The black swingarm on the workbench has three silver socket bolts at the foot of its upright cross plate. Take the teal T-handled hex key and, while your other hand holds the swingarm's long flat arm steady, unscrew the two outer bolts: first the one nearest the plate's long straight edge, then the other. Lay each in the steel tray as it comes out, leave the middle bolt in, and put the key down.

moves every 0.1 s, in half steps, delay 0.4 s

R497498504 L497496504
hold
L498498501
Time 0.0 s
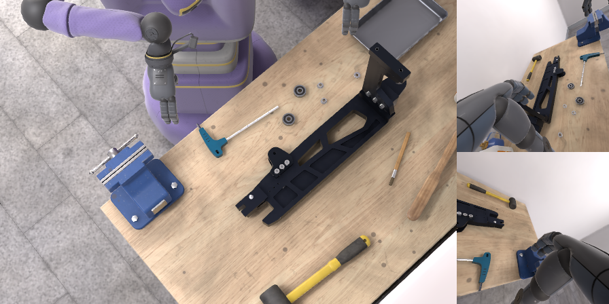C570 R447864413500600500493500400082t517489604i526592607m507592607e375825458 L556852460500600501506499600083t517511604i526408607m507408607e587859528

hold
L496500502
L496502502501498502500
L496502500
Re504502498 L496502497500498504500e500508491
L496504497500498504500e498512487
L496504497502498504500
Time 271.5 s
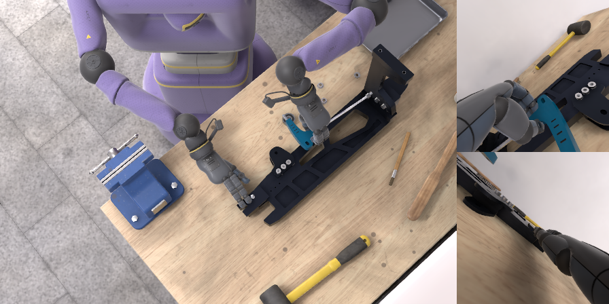C570 R477921374523591466549459423026t551588563i526630585m507630585e394881449 L532895399515597481437524574011t517475605i526448606m507448606e571866471

Ri496487513m496487512 L498504505460496466500
Ri496487513m496487512 L495502504474498477500
Ri496487513m496487512 L489500496491498491500
Ri496487513m496487512 L481496489509500505500
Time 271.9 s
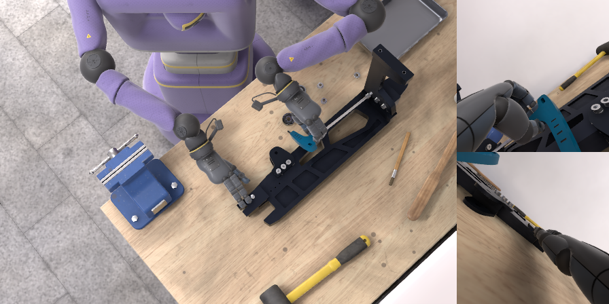C570 R477921374523591466549459423026t551588563i526630584m507630584e394881449 L533896398546572447449570551011t517475605i526448606m507448606e569872468

Ri496487513m496487512 L479492492525506519500
Ri496487513m496487512 L480488501539512530500e508474507
Ri496487513m496487512 L486484507551516542500e518468520
Ri496487512m496487512 L487480510559520549500e521468525
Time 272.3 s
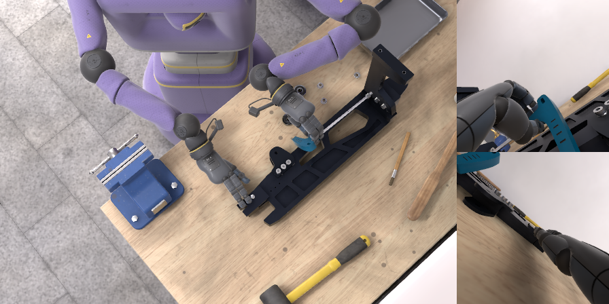C570 R477921374523591466549459423026t551588563i526630585m507630585e394882449 L530896397548569446451572549011t517475605i526448606m507448606e566874465

Ri496487512m496487512 L490478511562520552500
Ri496487512m496487512 L492476511563520554500
Ri496487513m496487512 L495476509556520549500
Ri496487513m496487512 L502478508540514538500
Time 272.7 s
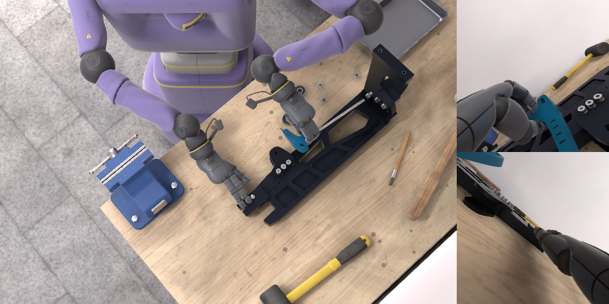C570 R477921374523591466549459423026t551588563i526630585m507630585e394882449 L527894399517595475443530576011t517475605i526448606m507448606e570868469

Ri496487513m496487512 L512476506520506528500
Ri496487513m496487512 L522470500502496523500
Ri496487513m496487512 L528466498492490521500
Ri496487513m496487512 L526468499489490519500
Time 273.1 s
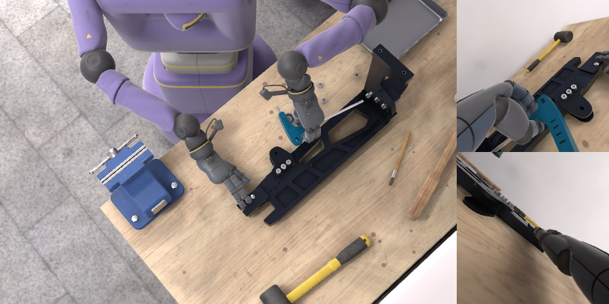C570 R477921374523591466549459423026t551588563i526630584m507630584e394882449 L526889401484598510450483585011t517475605i526448606m507448606e571865471

Ri496487513m496487513 L520476499491492513500
Ri496487513m496487513 L512488501
Ri496487513m496487513 L504494503
Ri496487513m496487513 L502496504
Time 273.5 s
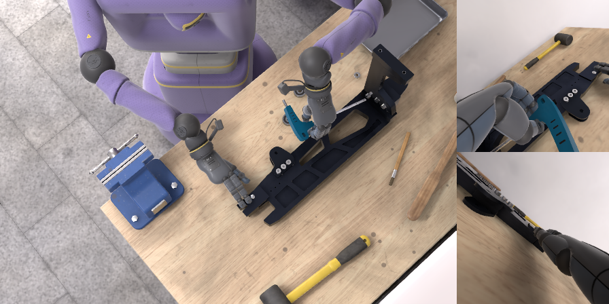C570 R477921374523591466549459423026t551588563i526630584m507630584e394882449 L531883401469595504448480583011t517475605i526448606m507448606e574865476

Ri496487513m496487513 L501494506
Ri496487513m496487512 L501492506
Ri496487512m496488512 L501490506
Ri496487512m496488512 L500490504
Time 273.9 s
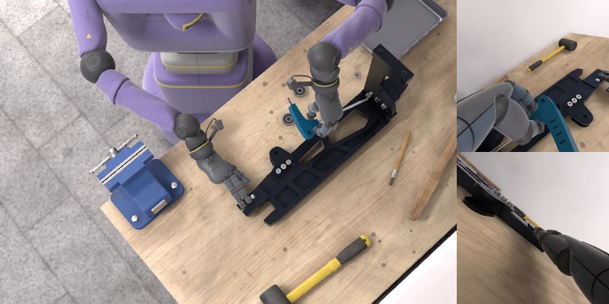C570 R477921374523591466549459423026t551588563i526630585m507630585e394882449 L532882401468595503447480583011t517475605i526448606m507448606e576865477

Ri496487512m496488512
Ri496487512m496488512 L498500501503498496500
Ri496487512m496488512 L496508495507496492500
Ri496487512m496488512 L495522489512494488500
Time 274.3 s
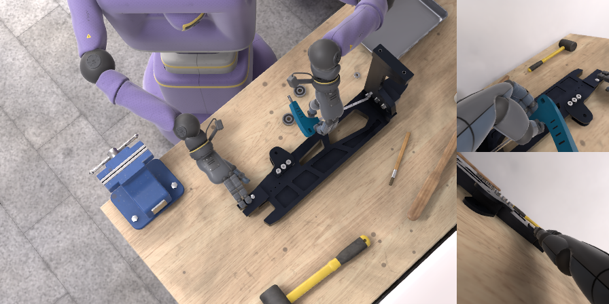C570 R477921374523591466549459423026t551588563i526630585m507630585e394882449 L533880402468595503448480583011t516475605i526448606m507448606e576864478

Ri496487512m496488512 L496530486513492485500
Ri496487512m496488512 L500534487514492482500
Ri496487512m496488512 L500534491512496483500
Ri496487512m496488512 L496530502508502485500
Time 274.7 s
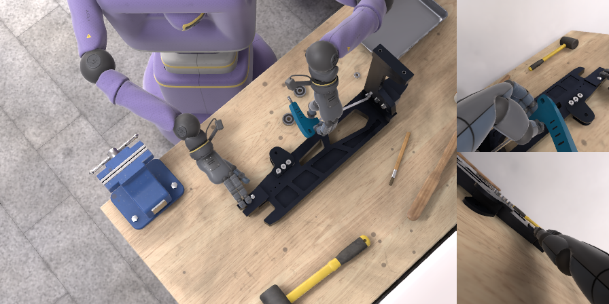C570 R477921374523591466549459423026t551588563i526630585m507630585e394882449 L532883401473596506445479581011t516475605i526448606m507448606e574864475

Ri496487512m496488512 L495522509505504487500
Ri496487512m496488512 L499510507503502492500
Ri496487512m496488512 Le501494502
Ri496487512m496488512 L504500505
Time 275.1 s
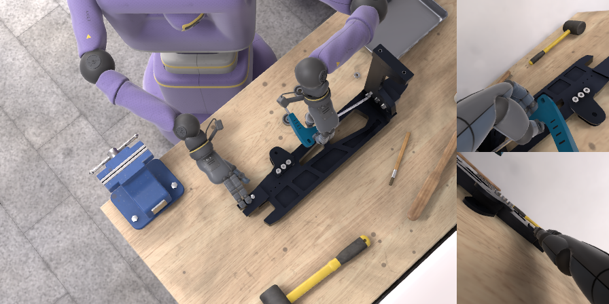C570 R477921374523591466549459423026t551588563i526630585m507630585e394882449 L532890399483598513441480578011t517475605i526448606m507448606e570865470

Ri496487512m496488512
Ri496487512m496488512
Ri496487512m496488512 L503500501
Ri496487512m496488512 L496500495
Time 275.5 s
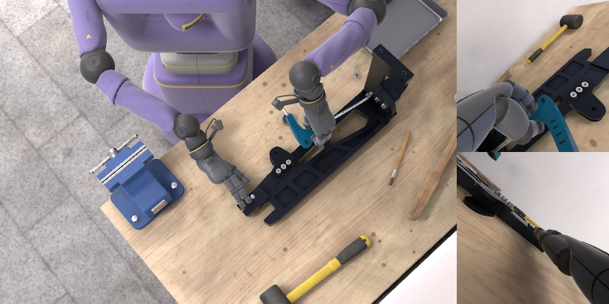C570 R477921374523591466549459423026t551588563i526630585m507630585e394882449 L531891399487598514441481579011t517475605i526448606m507448606e570864469

Ri496487512m496488512 L494488496496500506500
Ri496487512m496488512 L496466502488502517500
Ri496487512m496488512 L505454511483504526500
Ri496487512m496488512 L510456515483504526500
Ri496487512m496488512 L509468514487504519500
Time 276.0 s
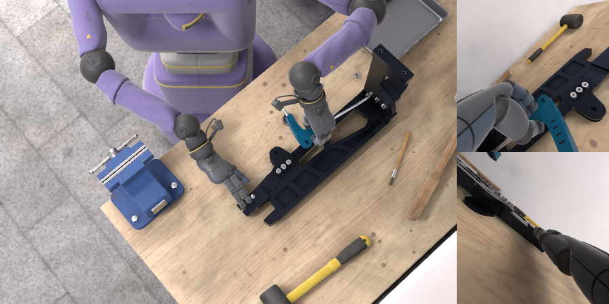C570 R477921374523591466549459423026t551588563i526630585m507630585e394882449 L531892399487598514441480578011t517475605i526448606m507448606e570864469

Ri496487512m496488512 L504482509494502510500
Ri496487512m496488512
Ri496487512m496488512 L500496504
Ri496487512m496488512 L502494504
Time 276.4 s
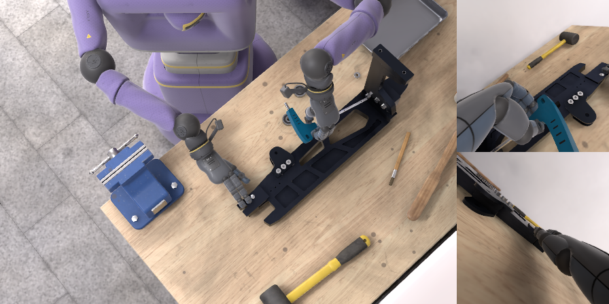C570 R477921374523591466549459423026t551588563i526630585m507630585e394882449 L532883400470595504446480582011t517475605i526448606m507448606e575865477

Ri496487512m496488512 L503490505
Ri496487512m496488512 L501488506
Ri496487512m496488512 L499488507
Ri496488512m496488512
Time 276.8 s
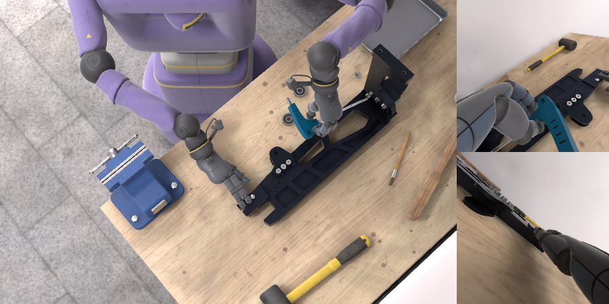C570 R477921374523591466549459423026t551588563i526630585m507630585e394882449 L532882401468595503447480583011t517475605i526448606m507448606e576865478

Ri496488512m496488512 L497498499503498496500t505463481
Ri496488512m496488512 L497508493507496492500
Ri496487513m496488512 L495520489511496486500
Ri496487513m496488512 L496530486512494483500
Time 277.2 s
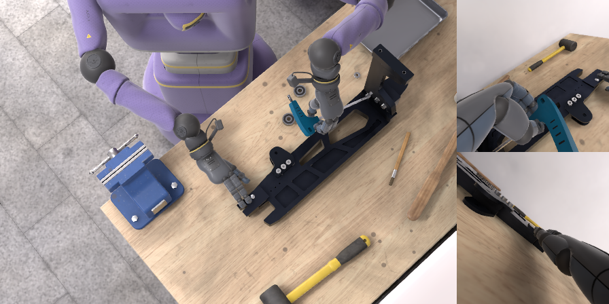C570 R477921374523591466549459423026t551588563i526630585m507630585e394882449 L533880402468595503447480583011t517475605i526448606m507448606e576864478

Ri496487513m496487512 L498534486512492483500
Ri496487513m496487512 L498534492512496483500
Ri496487513m496487512 L494532501510502484500
Ri496487513m496487512 L494524505506504488500
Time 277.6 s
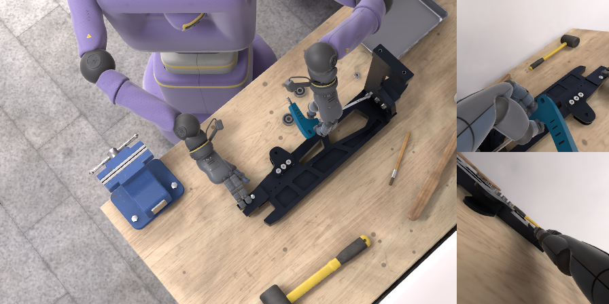C570 R477921374523591466549459423026t551588563i526630584m507630584e394882449 L532883401474596507444479580011t517475605i526448606m507448606e573864473

Ri496487513m496488512
Ri496487512m496488512 L500502504501500497500
Ri496487512m496488512
Ri496487513m496487512
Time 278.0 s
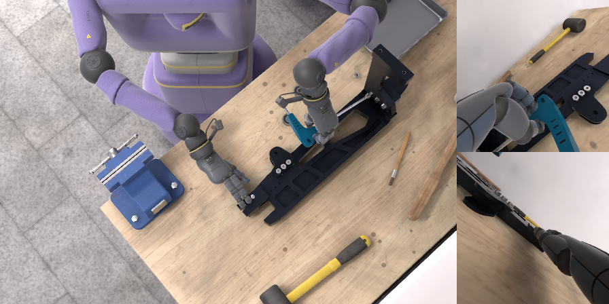C570 R477921374523591466549459423026t551588563i526630585m507630585e394882449 L531891399485598514441480578011t517475605i526448606m507448606e570865469

Ri496487513m496487512 L502500504496500497500
Ri496487513m496488512 L500508504490500489500
Ri496487512m496488512 L500512504479498479500
Ri496487512m496488512 L503510501467492472500
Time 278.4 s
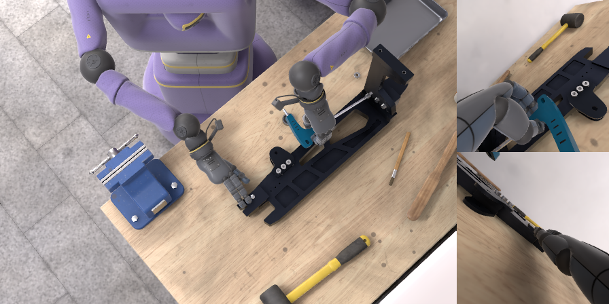C570 R477921374523591466549459423026t551588563i526630585m507630585e394882449 L531892399487598515441481578011t517475605i526448606m507448606e570865469

Ri496487513m496487512 L506506499458488467500e505504506
Ri496487513m496487512 L508504498453486462500
Ri496487513m496487512 L504502498453488462500
Ri496487513m496487512 L502506499458490462500
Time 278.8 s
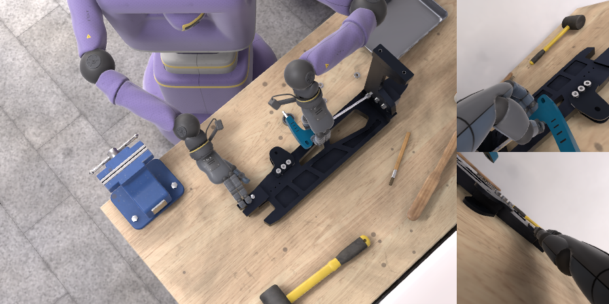C570 R477921374523591466549459423026t551588563i526630584m507630584e394882449 L531894399498600503439496579011t518475605i526448606m507448606e571867470

Ri496487513m496487512 L501504502465494468500
Ri496487512m496487512 L499502503474496477500
Ri496487512m496487512 L498500505484498485500
Ri496487512m496488512 L499498507492498493500
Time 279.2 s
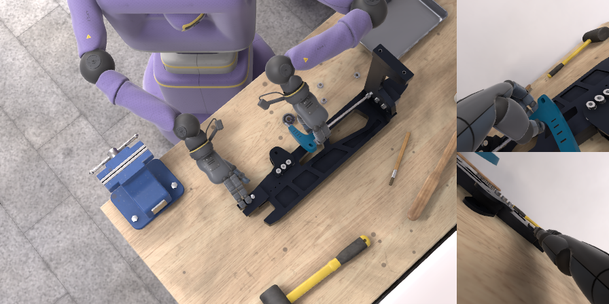C570 R477921374523591466549459423026t551588563i526630585m507630585e394882449 L533895397525593472436537567011t518475605i526448606m507448606e570869469

Ri496487513m496488512 L501496506
Ri496487513m496487512
Ri496487513m496487512
Ri496487513m496487513
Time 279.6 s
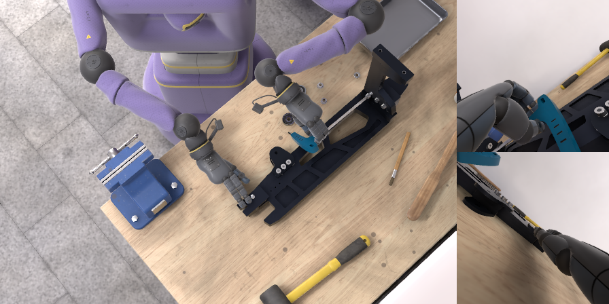C570 R477921374523591466549459423026t551588563i526630585m507630585e394882449 L533895397539582457442558557011t518475605i526448606m507448606e569871468

Ri496487513m496487513
Ri496487513m496487513 L502494504499500503500
Ri496487513m496487513 L503484505496502506500
Ri496486513m496487513 L501476506494502510500
Ri496486513m496487512 L499476507492502511500
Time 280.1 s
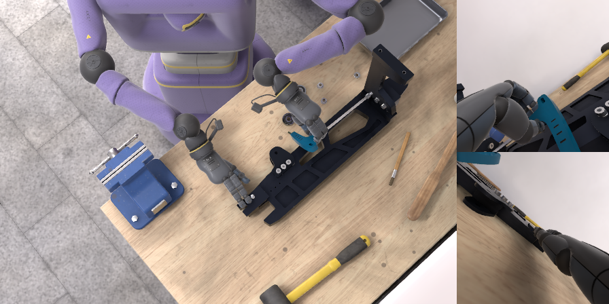C570 R477921374523591466549459423026t551588563i526630584m507630584e394882449 L533895398539581457442558557011t518475605i526448606m507448606e569871468

Ri496487513m496487512 L498480505494502510500
Ri496487512m496487512 L496488500
Ri496487512m496488512 L492492497
Ri496487512m496488512 L488494494
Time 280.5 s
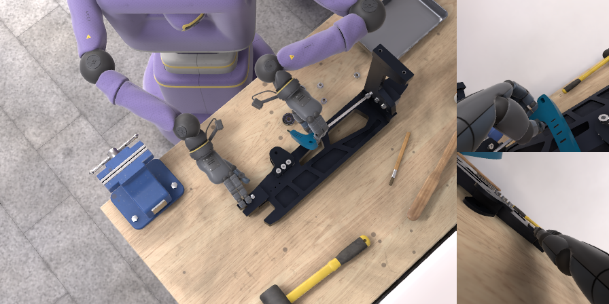C570 R477921374523591466549459423026t551588563i526630585m507630585e394882449 L533891398533582452439557555011t518475605i526448606m507448606e571870470

Ri496487512m496488512 L486494493498502501500
Ri496487512m496488512
Ri496487512m496488512
Ri496487512m496488512
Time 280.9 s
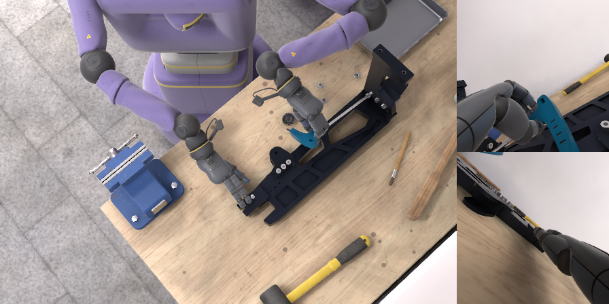C570 R477921374523591465549459423026t551588563i526629585m507629585e394882449 L533891398532582452438556555011t517475605i526448606m507448606e571870470

Ri496487512m496488512
Ri496487512m496488512
Ri496488512m496488512
Ri496488512m496488512 L498498501
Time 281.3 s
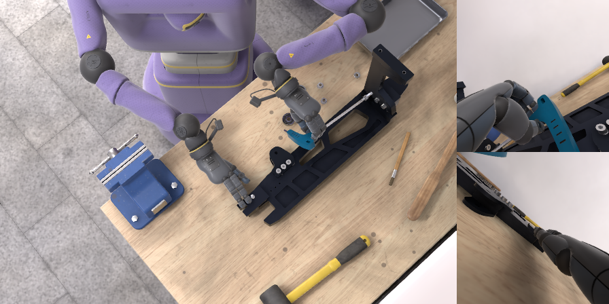C570 R477921374523591466549459423026t551588563i526630585m507630585e394882449 L531890397531582451438556555011t517475605i526448606m507448606e570870469

Ri496488512m496488512 L496498500
Ri496487512m496488512 L494498496
Ri496487513m496488512 L490498494
Ri496487513m496488512 L487498491e490494487
Ri496487513m496488512 L484500490501500497500
Ri496487513m496487512 L486504489503500496500
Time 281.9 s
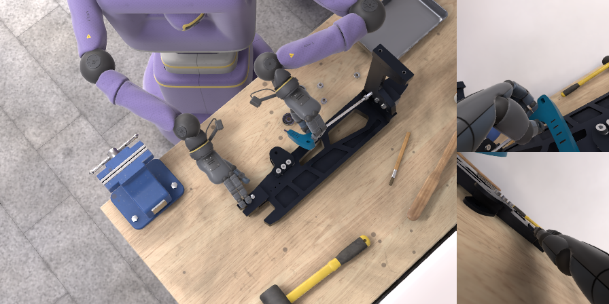C570 R477921374523591466549459423026t551588563i526630584m507630584e394882449 L531890397531582451438556555011t517475605i526448606m507448606e570870468

Ri496487513m496487512 L490512489506498495500
Ri496487513m496487512 L492516488510496493500
Ri496487512m496487512 L492518488514496493500
Ri496487512m496488512 L495520489517498494500
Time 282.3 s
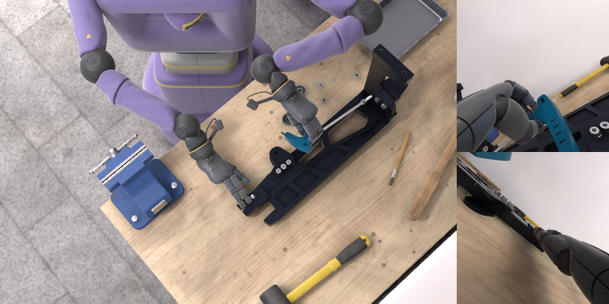C570 R477921374523591466549459423026t551588563i526630584m507630584e394882449 L528891395532582452439557555011t517475605i526448606m507448606e567870466

Ri496487512m496488512 L499516494514498496500
Ri496487512m496488512 L499510498509498496500
Ri496487512m496488512 L500504500
Ri496487512m496488512
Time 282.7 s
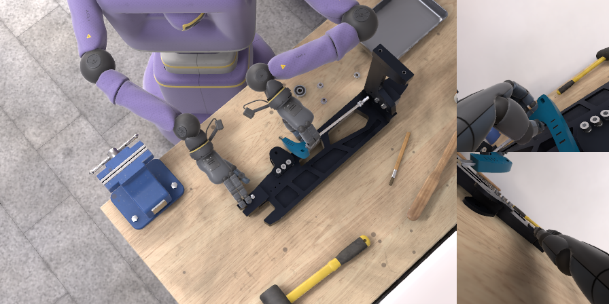C570 R477921374523591466549459423026t551588563i526630585m507630585e394882449 L527896392537584461440554560011t517475605i526448606m507448606e563871462

Ri496487512m496488512 L498498501
Ri496487512m496488512
Ri496487512m496488512
Ri496487512m496488512 L495496504503500501500
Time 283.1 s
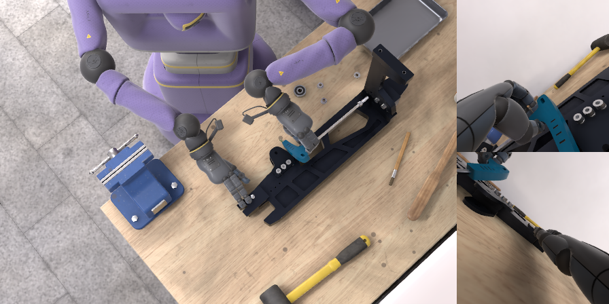C570 R477921374523591466549459423026t551588563i526630585m507630585e394882449 L527897392539585465441552561011t517475605i526448606m507448606e563871461

Ri496487512m496488512 L490496507504500503500
Ri496487512m496488512 L484494512504500505500
Ri496487512m496488512 L477494517507500506500
Ri496487512m496488512 L469492524510500506500e488488488
Ri496487512m496488512 L463492529511500508500e488468488
Ri496487513m496488512 L461490539512500512500e484448490
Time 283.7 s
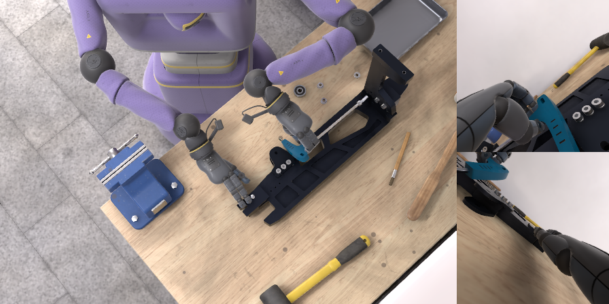C570 R477921374523591466549459423026t551588563i526630585m507630585e394882449 L526897393538586466440551562011t517475605i526448606m507448606e562871460

Ri496487513m496488512 L462490545515500513500e487440495
Ri496487513m496488512 L463490553518500514500e488446499
Ri496487513m496488512 L468492558518500514500e493452503
Ri496487513m496488512 L475494565518500514500e502464510
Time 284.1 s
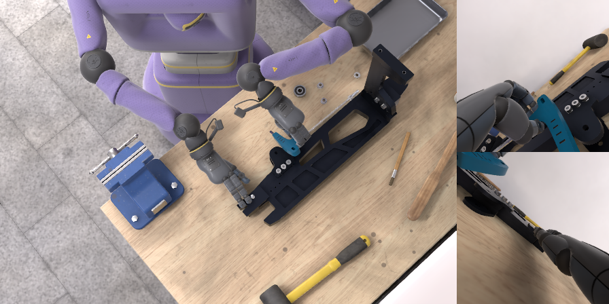C570 R477921374523591466549459423026t551588563i526630585m507630585e394882449 L520896398533590472437543565011t517475605i526448606m507448606e560864458

Ri496487513m496488512 L483494568518500516500e510474515
Ri496487513m496487512 L498496570521500517500e524480526
Ri496487513m496487512 L515496568524500517500e535492536
Ri496487513m496487513 L532496567525500519500
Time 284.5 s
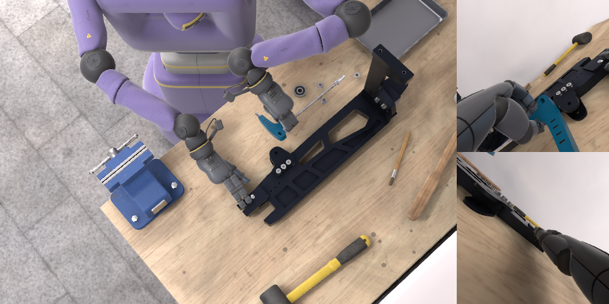C570 R477921374523591466549459423026t551588563i526630584m507630584e394881449 L513895410524596484434528570011t517475605i526448606m507448606e559854460

Ri496487513m496488512 L545498563526500521500
Ri496487513m496488512 L559498558526500521500
Ri496487513m496487512 L570500558527500520500
Ri496487513m496488512 L577500559525500519500
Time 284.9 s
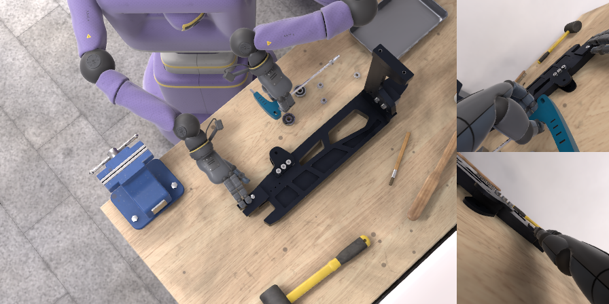C570 R477921374523591466549459423026t551588563i526630585m507630585e394882449 L514895426512599499432508572011t517475605i526448606m507448606e567853468

Ri496487513m496488512 L577500559521500517500
Ri496487512m496488512 L577500559517500512500
Ri496487512m496488512 L575502560511500510500
Ri496487512m496487512 L572504559507500510500
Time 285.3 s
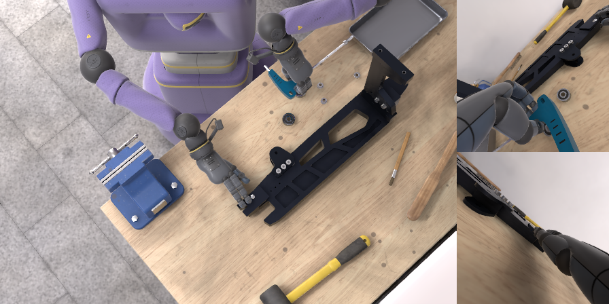C570 R477921374523591466549459423026t551588563i526630585m507630585e394882449 L529895441494598520432481571011t517475605i526448606m507448606e580859488

Ri496487512m496487512 L569504556502500510500
Ri496487512m496487512 L565504553500500509500
Ri496487513m496487512 L562506552497500508500
Ri496486513m496487513 L555508547494500510500e486532597
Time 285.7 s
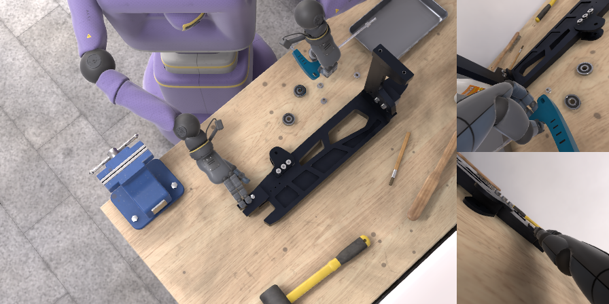C570 R477921374523591466549459423026t551588563i526630585m507630585e394882449 L545896453485594529435468569011t517475605i526448606m507448606e586869510

Ri496486513m496487513e512500503 L548510541492500511500e478516594
Ri496486513m496487513 L541512536491500509500e477504586
Ri496487513m496487513 L533512528493500508500t503463481e478500570
Ri496487513m496487513 L523510520493500508500e481504549
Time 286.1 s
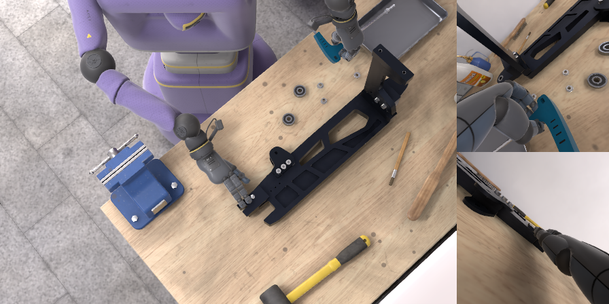C570 R477921374523591466549459423026t551588563i526630584m507630584e394881449 L557897463479594528437465570011t517475605i526448606m507448606e585877532

Ri496486513m496487513 L515512513494500507500e486510536
Ri496486513m496487513 L508512507
Ri496486513m496487513 L504510503498500501500
Ri496486513m496487513 L498506501
